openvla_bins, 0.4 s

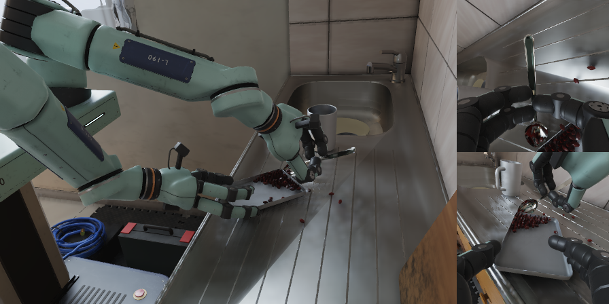R 18 82 787, 88 12 47, 42 29 -86, 86, tips 0 -60 176, 15 32 176, -15 65 177. L 194 15 806, 66 42 63, -12 88 -46, 0, tips 0 11 159, 15 -11 161, -15 -8 160. Camera 469, -11 -88 -47

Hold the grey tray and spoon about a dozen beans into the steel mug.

128 128 128 128 128 128 119 128 128 128 128 128 128 128 126 127 128 128 128 128 128 128 0 128 128 128 128 128 128 128 128 128
